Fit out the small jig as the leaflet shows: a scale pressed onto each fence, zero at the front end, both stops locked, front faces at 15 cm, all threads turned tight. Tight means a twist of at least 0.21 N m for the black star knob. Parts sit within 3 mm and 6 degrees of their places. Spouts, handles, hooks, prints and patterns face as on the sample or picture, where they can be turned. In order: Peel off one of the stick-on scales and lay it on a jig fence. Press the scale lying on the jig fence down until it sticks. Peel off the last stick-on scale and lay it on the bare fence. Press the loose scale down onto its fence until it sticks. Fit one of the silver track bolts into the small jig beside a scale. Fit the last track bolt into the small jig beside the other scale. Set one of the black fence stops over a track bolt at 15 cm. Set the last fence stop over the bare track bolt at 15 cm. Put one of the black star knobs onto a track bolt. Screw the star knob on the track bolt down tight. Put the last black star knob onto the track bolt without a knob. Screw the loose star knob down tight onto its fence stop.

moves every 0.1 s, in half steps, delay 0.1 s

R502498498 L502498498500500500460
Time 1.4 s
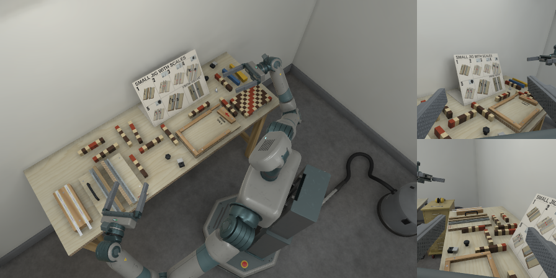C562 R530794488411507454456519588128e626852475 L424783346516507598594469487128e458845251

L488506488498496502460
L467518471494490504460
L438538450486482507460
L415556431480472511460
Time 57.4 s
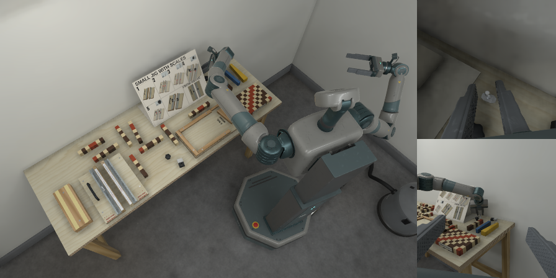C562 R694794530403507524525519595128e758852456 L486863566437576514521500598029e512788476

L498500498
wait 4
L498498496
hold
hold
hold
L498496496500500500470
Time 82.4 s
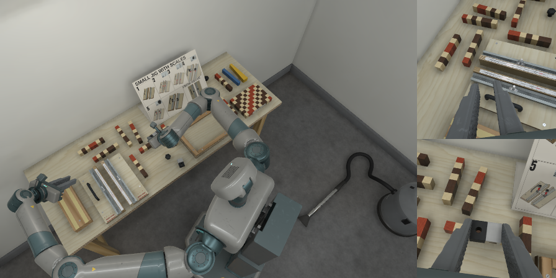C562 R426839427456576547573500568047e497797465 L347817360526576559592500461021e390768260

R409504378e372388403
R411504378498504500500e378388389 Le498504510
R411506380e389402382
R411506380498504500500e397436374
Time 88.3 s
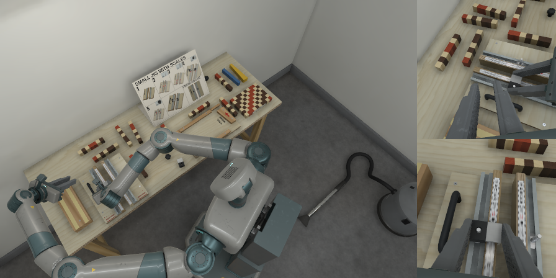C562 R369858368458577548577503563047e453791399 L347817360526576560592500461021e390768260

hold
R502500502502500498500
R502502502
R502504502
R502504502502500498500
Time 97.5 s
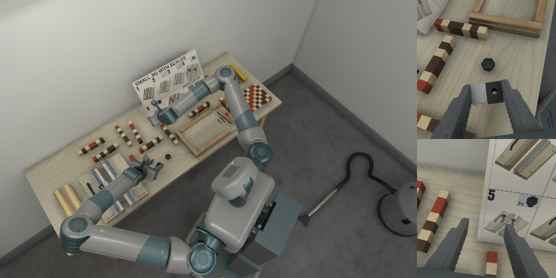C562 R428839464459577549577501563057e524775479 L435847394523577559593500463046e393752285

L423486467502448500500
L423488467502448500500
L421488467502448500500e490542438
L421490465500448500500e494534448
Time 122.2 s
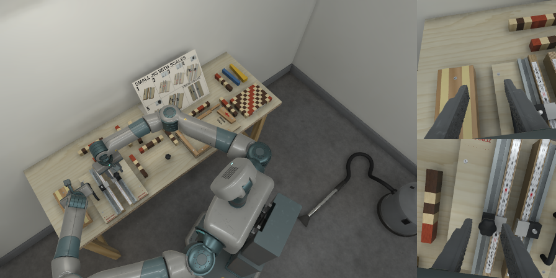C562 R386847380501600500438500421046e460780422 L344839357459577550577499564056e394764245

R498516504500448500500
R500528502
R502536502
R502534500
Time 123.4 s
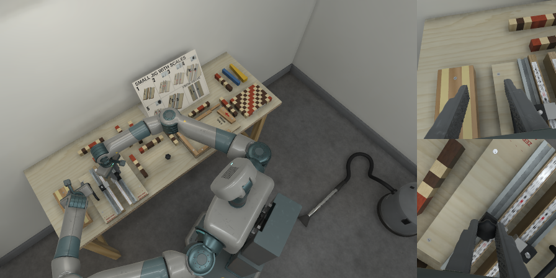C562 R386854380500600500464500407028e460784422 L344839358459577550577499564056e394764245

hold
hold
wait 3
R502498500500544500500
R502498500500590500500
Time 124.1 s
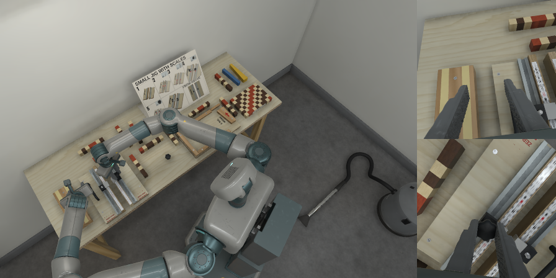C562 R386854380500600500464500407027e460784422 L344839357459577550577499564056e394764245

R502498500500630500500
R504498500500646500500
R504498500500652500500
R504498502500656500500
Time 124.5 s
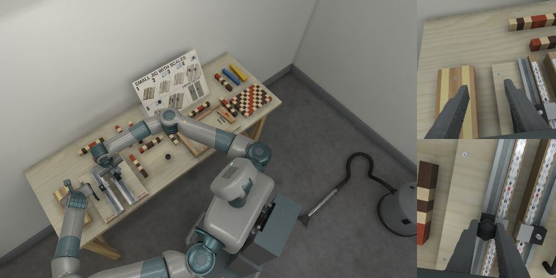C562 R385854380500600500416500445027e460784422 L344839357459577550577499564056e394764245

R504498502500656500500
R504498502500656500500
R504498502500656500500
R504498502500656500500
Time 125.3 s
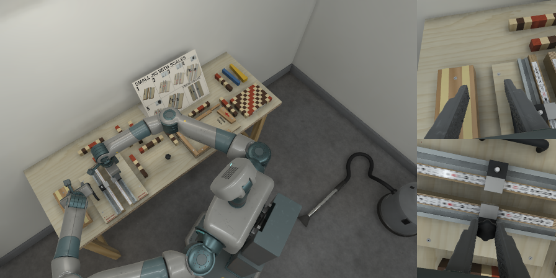C562 R385854380499600499450500586027e460784423 L344839357459577550577499564056e394764245

R504498502500656498500
R504498502500656498500
R504498502502656498500
R504498500502656500500
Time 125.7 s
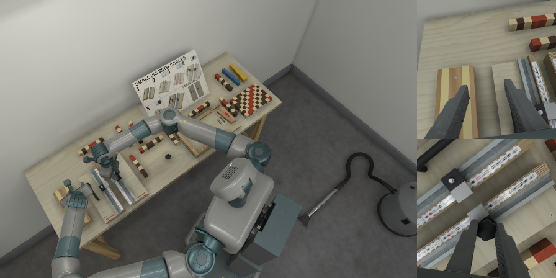C562 R385854380499600499528501596027e460784423 L344839357459577550577499564056e394764245

R506498500502656500500
R506498500500656500500
R506498500500656500500
R504498500498658498500
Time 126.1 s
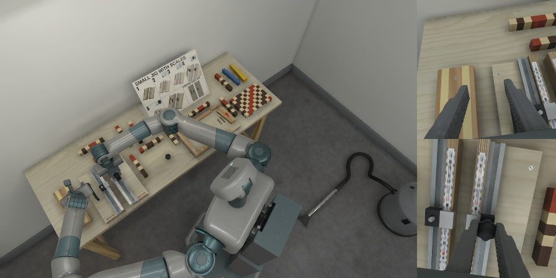C562 R385854380499600501589501546027e460784423 L344839358459577550577499564056e394764245

R504498500500658498500
R504498500500650498500
R504498500500612500500
hold
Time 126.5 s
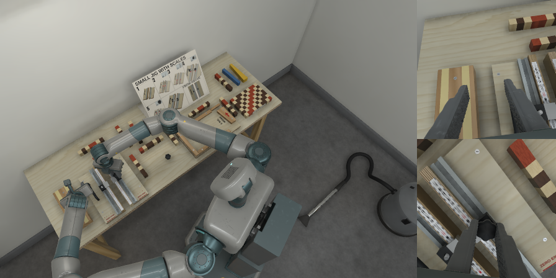C562 R385854380500600501595500468027e460784422 L344839358459577550577499564056e394764245

hold
hold
hold
hold
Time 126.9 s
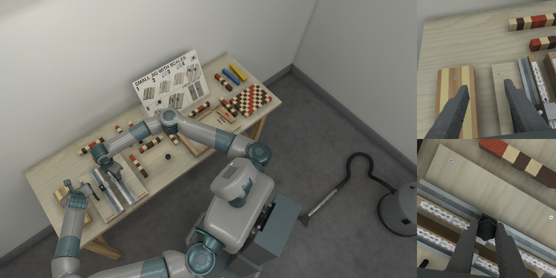C562 R385854380500600500587500450027e460784422 L344839358459577550577499564056e394764245

R504498500500500500514
hold
hold
hold
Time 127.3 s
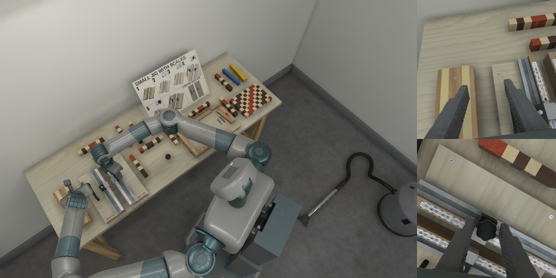C562 R385854380500600501586500450041e460784422 L344839357459577550577499564056e394764245

R504498500500494500500
R502498500500456500500
R502498500500412500500
R502498502500376500500
R504496502500356500500
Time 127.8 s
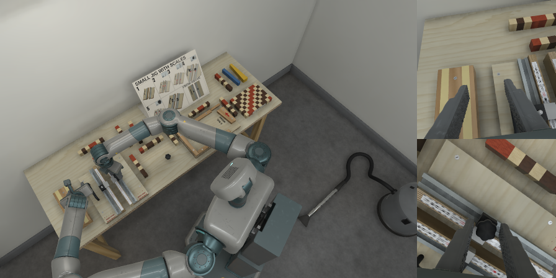C562 R385854380500600501596500472041e460784422 L344839357459577550577499564056e394764245

R504496502500348500500
R504496500500346500500
R502498500500346500500
R502498500500346500500
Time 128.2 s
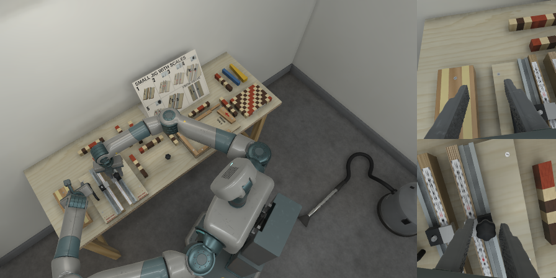C562 R385854380500600501588499548041e460784422 L344839358459577550577499564056e394764245

R502498500500344500500
R502498500500344500500
R504498500498344500500
R504498500498344500500
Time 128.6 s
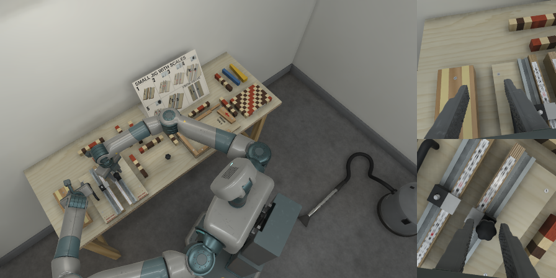C562 R385854380500600501526499596041e460784422 L344839357459577550577499564056e394764245

R504498500498346500500
R504498500500346500500
R504498500500346500500
R504498500500344500500
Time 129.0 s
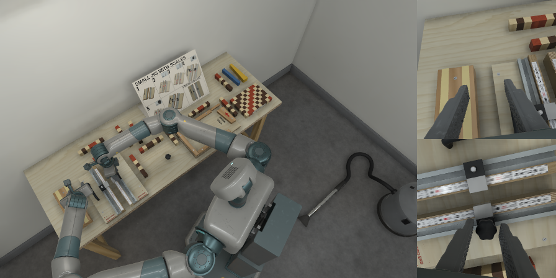C562 R385854380500600500449500586041e460784422 L344839358459577550577499564056e394764245

R502496500500344500500
R502496500500344500500
R502496500500344500500
R504498500500344500500
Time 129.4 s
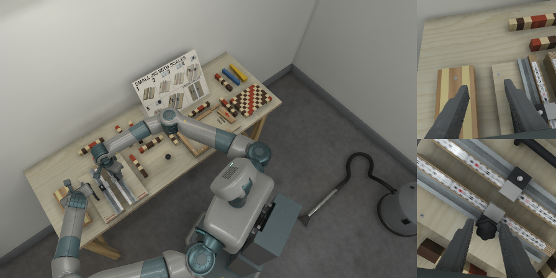C562 R385854380500600500402500522041e460784422 L344839358459577550577499564056e394764245

R504498500500346500500
R504498500500346500500
R504498500500346500500
R504498502500344500500
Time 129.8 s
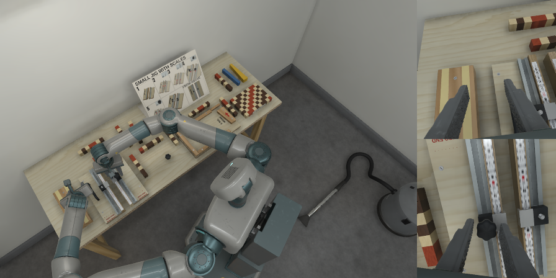C562 R385854380500600500417500445041e460784422 L344839357459577550577499564056e394764245

R504498502500344500500
R504498502500352500500
R504498500500390500500
R502498500500434500500
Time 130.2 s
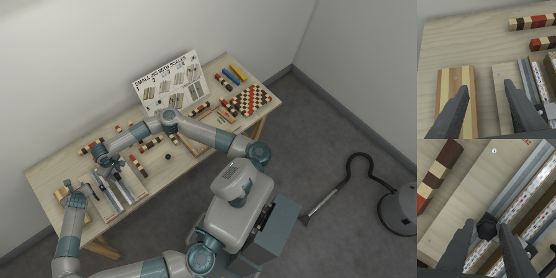C562 R385854380500600500481500402041e460784422 L344839357459577550577499564056e394764245

hold
hold
hold
R504498500500500500493
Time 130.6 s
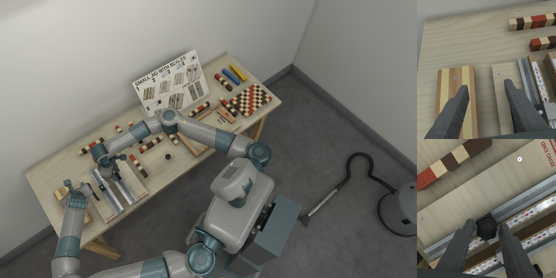C562 R385854380500600500501500400041e460784422 L344839357459577550577499564056e394764245

R504498500500500500500
R504498500500500500493
hold
R504498500500500500493
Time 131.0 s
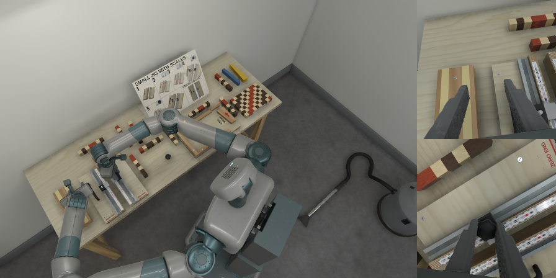C562 R385854380501600500501500400028e460784422 L344839357459577550577499564056e394764245

hold
R504498500500508500500
R504498500500544500500
R502498500500588500500
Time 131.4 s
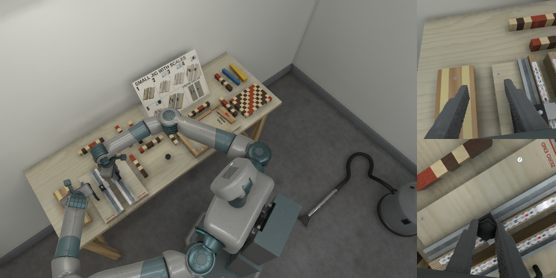C562 R385854380501600500499500400027e460784422 L344839358459577550577499564056e394764245

R502498500500624500500
R502498500500644500500
R502498502500652502500
R502498502500654502500
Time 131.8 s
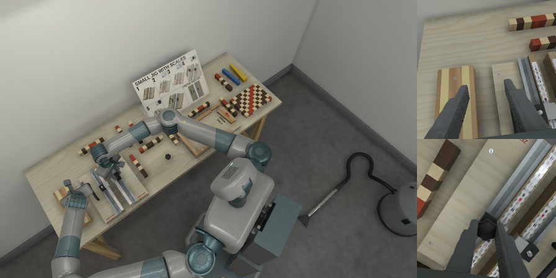C562 R385854380501600500442501418027e460784421 L344839358459577550577499564056e394764245

R502498502500656502500
R502498502500656502500
R502498502500656502500
R502498502500656500500
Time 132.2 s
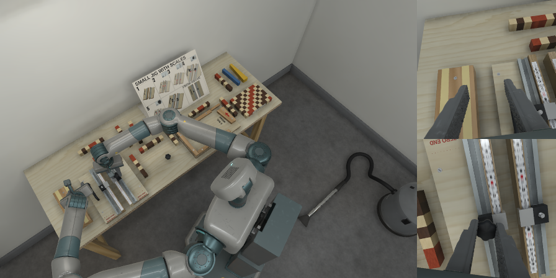C562 R385854380500600499401500485027e460784422 L344839357459577550577499564056e394764245

R502498502500656500500
R504498502500656500500
R504498500502656500500
R504498500502654500500
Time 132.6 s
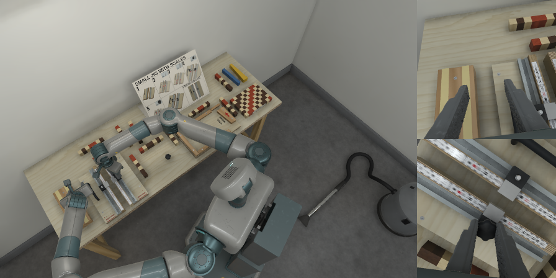C562 R385854380500600499421501561027e460784422 L344839357459577550577499564056e394764245

R504498502502654500500
R504498502500656500500
R504498502500656500500
R504498502500656500500
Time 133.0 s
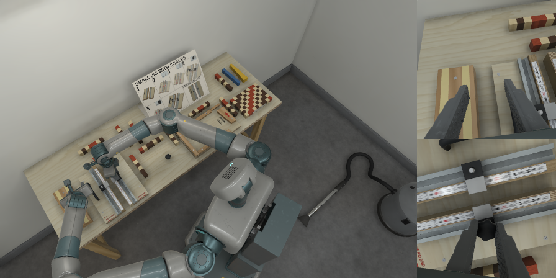C562 R385854380500600500490500599027e460784423 L344839357459577550577499564056e394764245

R504498502502656500500
R504498500502656500500
R504498500502656500500
R506498500500656500500
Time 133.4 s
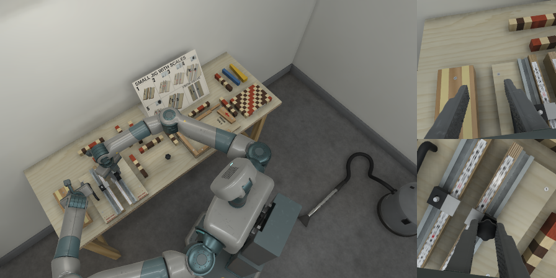C562 R385854380499600500565500576027e460783422 L344839357459577550577499564056e394764245

R506498500500656500500
R506498500500654500500
R504498500498654498500
R504498500498648498500
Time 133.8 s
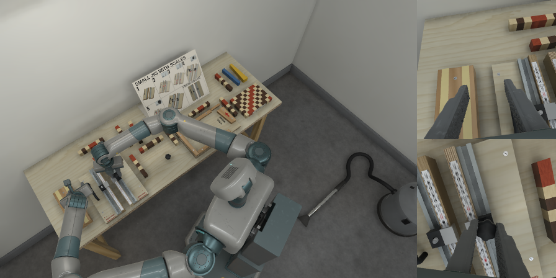C562 R385854380499600501600501506027e460783422 L344839358459577550577499564056e394764245

R504498500498612498500
R504498500500568500500
hold
hold
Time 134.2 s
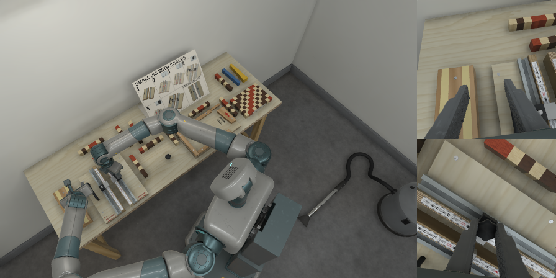C562 R385854380500600500587500451027e460783422 L344839358459577550577499564056e394764245

hold
hold
hold
R504498500500500500514
hold
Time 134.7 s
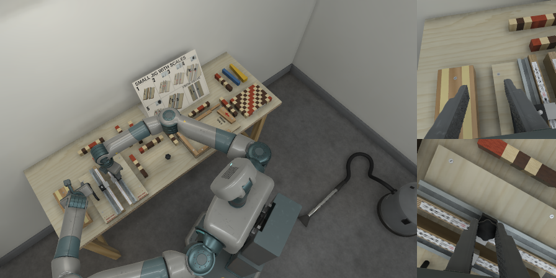C562 R385854380500600501586500449027e460783422 L344839357459577550577499564056e394764245

hold
hold
R504498500500492500500
R504498500500454500500
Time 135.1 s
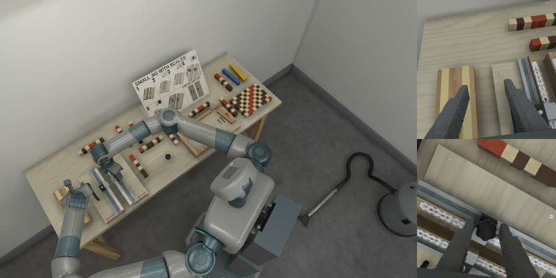C562 R385855380500600501586500449041e460783422 L344839357459577550577499564056e394764245

R504498500500412500500
R502498502500374500500
R502498502500356500500
R502498502500348500500
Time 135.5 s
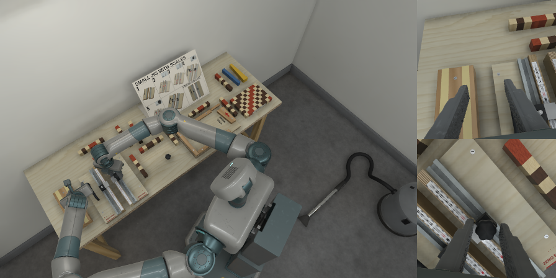C562 R385855380500600501600500499041e460783422 L344839357459577550577499564056e394764245

R504498500500346500500
R504496500500346500500
R504496500500346500500
R502496500500346500500
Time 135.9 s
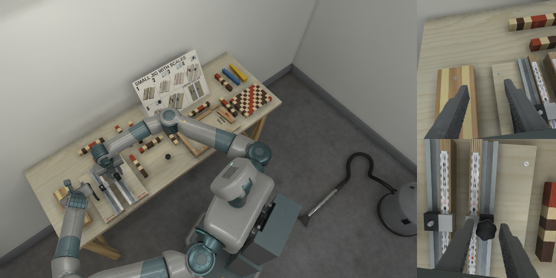C562 R385854380500600501570500571041e460783422 L344839358459577550577499564056e394764245

R502498500500344500500
R502498500500344500500
R504498500500344500500
R504498500500344500500
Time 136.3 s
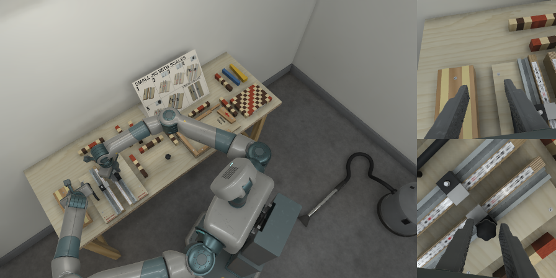C562 R385854380500600500497500600041e460783422 L344839358459577550577499564056e394764245

R504498500500346500500
R504498500498346500500
R504498500498346500500
R504498500500344500500
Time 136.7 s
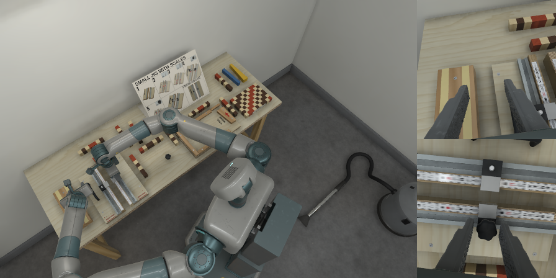C562 R385854380500600500426500567041e460784422 L344839357459577550577499564056e394764245

R502498500500344500500
R502498500500344500500
R502498500500344500500
R504498500500346500500
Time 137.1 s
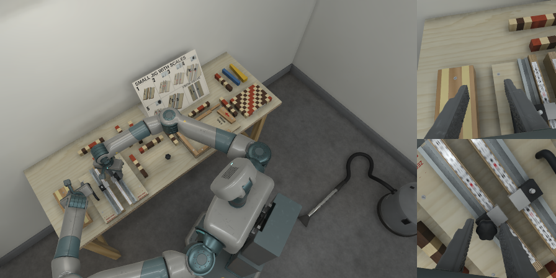C562 R385855380500600500400500492041e460784422 L344839357459577550577499564056e394764245

R504498502500346500500
R504498502500346500500
R504496502500344500500
R504498500500344500500
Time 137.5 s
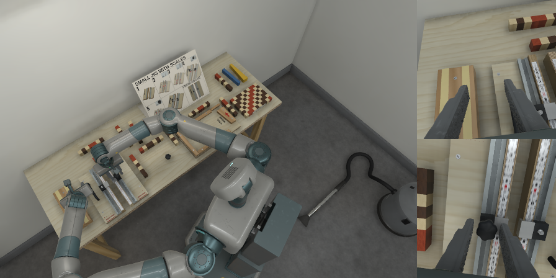C562 R385855380501600500436500423041e460784422 L344839358459577550577499564056e394764245

R504498500500352500500
R502498500500390500500
R502498500500434500500
hold
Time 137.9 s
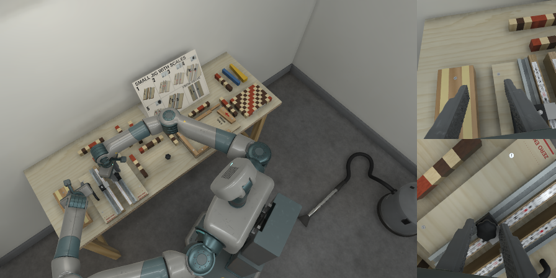C562 R385855380501600500496500400041e460784422 L344839357459577550577499564056e394764245

hold
hold
R504496502500498500493
hold
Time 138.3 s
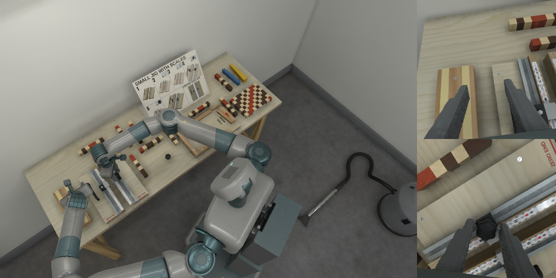C562 R385855380501600500500500400040e460784422 L344839357459577550577499564056e394764245

hold
R504498500500500502493
hold
R504498500500502500493
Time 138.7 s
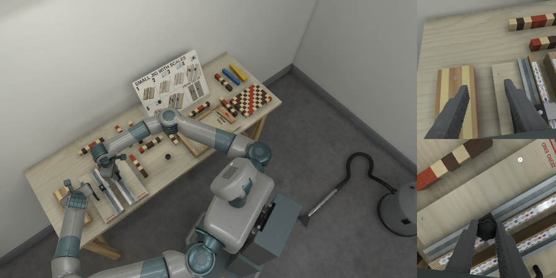C562 R385854380500600500501500400028e460784422 L344839357459577550577499564056e394764245

hold
R502498500500500500500
R504498500500508500500
R504498500500544500500
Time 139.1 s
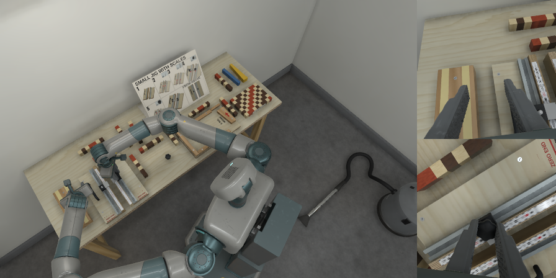C562 R385854380501600500500500400027e460784422 L344839357459577550577499564056e394764245

R504498500500588500500
R504498500500624500500
R502498500500644500500
R502498500500652500500
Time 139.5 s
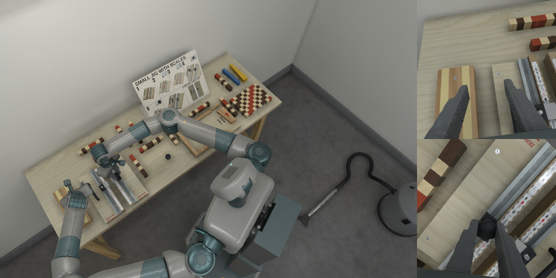C562 R385854380501600500450500413027e460783422 L344839357459577550577499564056e394764245

R502498500500654500500
R504498502500654502500
R504498502500654502500
R504498502500656502500
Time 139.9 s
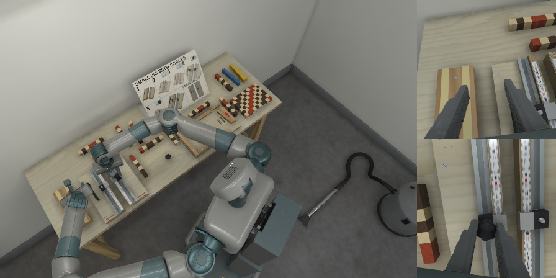C562 R385854380500600499403500475027e460784422 L344839357459577550577499564056e394764245

R504498502500656500500
R504498502500656500500
R504498502500656500500
R504498502500656500500
